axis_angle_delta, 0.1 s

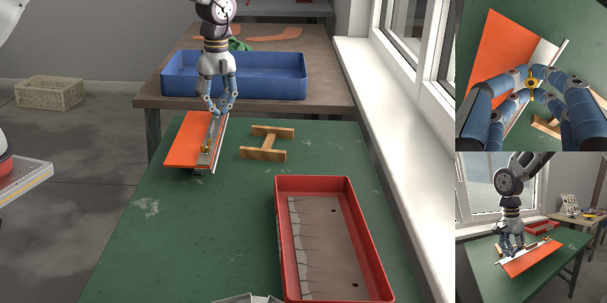R 773 -343 77, 0 0 -100, 72 -69 0, 0, tips 18 -8 146, 18 6 146, -18 8 147, -18 -7 146. Base. Camera -380 -846 532, 84 35 -42, 38 -92 0

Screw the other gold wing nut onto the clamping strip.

position: 0.0 0.0 -0.6; rotation: 0.00 0.00 -1.00 11.0; thumb: 0.0 1.2 -0.6; index: 0.0 -1.8 -0.9; middle: 0.0 -2.0 -1.0; ring: 0.0 2.0 -1.1
base: 0.0 0.0 0.0
